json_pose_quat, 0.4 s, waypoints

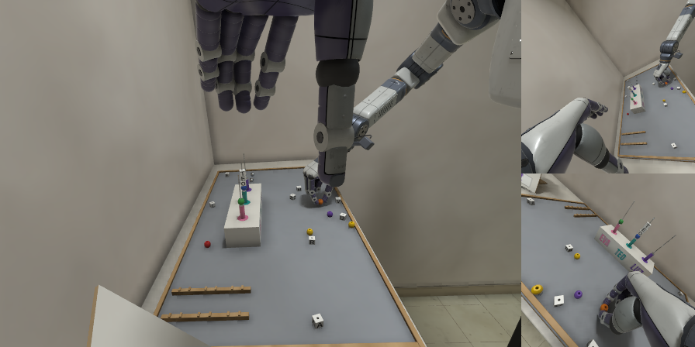R 352 -316 34, -2 9 -100, 97 24 0, 3, tips 15 33 124, 16 58 125, 7 43 71, -10 41 63, -21 40 57. L 479 151 363, 11 -23 -97, -40 88 -26, 96, tips 15 12 123, 21 -106 124, 4 -106 125, -13 -107 122, -28 -104 102. Base. Camera 493 349 408, 3 -92 -39, -100 -1 -7
{"right": {"position": [0.352, -0.316, 0.034], "rotation": [0.034, -0.615, -0.787, -0.028], "gripper": 0.003, "thumb": [0.015, 0.033, 0.124], "index": [0.016, 0.058, 0.125], "middle": [0.007, 0.043, 0.071], "ring": [-0.010, 0.041, 0.063], "little": [-0.021, 0.040, 0.057]}, "left": {"position": [0.479, 0.151, 0.363], "rotation": [0.029, -0.210, 0.969, -0.126], "gripper": 0.096, "thumb": [0.015, 0.012, 0.123], "index": [0.021, -0.106, 0.124], "middle": [0.004, -0.106, 0.125], "ring": [-0.013, -0.107, 0.122], "little": [-0.028, -0.104, 0.102]}, "base": [0.000, 0.000, 0.000]}

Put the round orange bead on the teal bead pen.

{"right": {"position": [0.404, -0.303, 0.097], "rotation": [0.035, -0.615, -0.787, -0.027], "gripper": 0.000, "thumb": [0.016, 0.043, 0.121], "index": [0.018, 0.048, 0.123], "middle": [0.007, 0.044, 0.067], "ring": [-0.010, 0.041, 0.058], "little": [-0.021, 0.040, 0.055]}}
